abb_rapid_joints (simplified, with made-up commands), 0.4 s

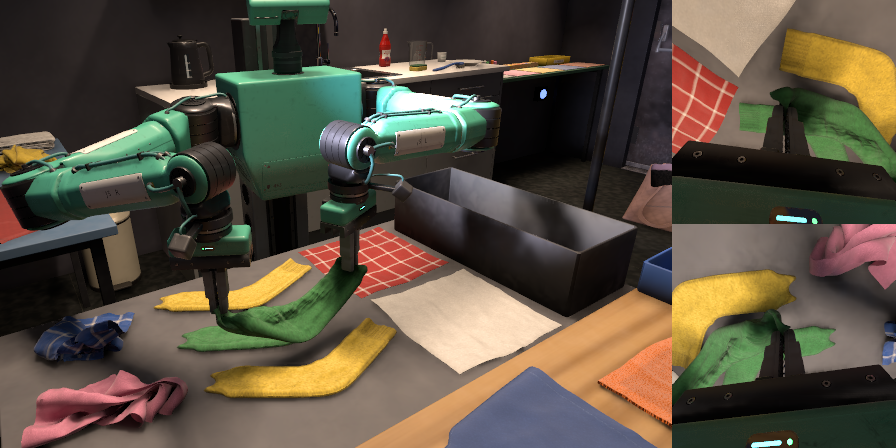R joints 79 55 -68 96 86 -104 63, 605 -351 126, -1 0 -100, -40 -92 0, 3. L joints 93 1 -86 77 92 -95 108, 583 -114 128, 0 1 -100, 53 -85 -1, 4. Torso joints 448. Base. Camera 1263 -478 534, -82 41 -40, 45 89 -2
T_ROB_R: MoveAbsJ [79.4,54.5,-67.9,96.3,85.6,-104.2,63.3], v10, fine, tool0;
T_ROB_R: g_MoveTo 3.2;
T_ROB_L: MoveAbsJ [92.8,1.3,-86.1,76.9,91.8,-94.7,107.5], v10, fine, tool0;
T_ROB_L: g_MoveTo 3.9;
Set_torso [448.4];
Set_base [0.0,0.0,0.0];

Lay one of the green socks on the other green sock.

T_ROB_R: MoveAbsJ [77.3,58.0,-67.4,101.6,86.0,-103.1,65.2], v80, fine, tool0;
T_ROB_R: g_MoveTo 1.6;
T_ROB_L: MoveAbsJ [91.6,2.1,-86.3,82.2,91.1,-93.8,111.9], v80, fine, tool0;
T_ROB_L: g_MoveTo 5.1;
Set_base [-0.1,-0.2,0.0];
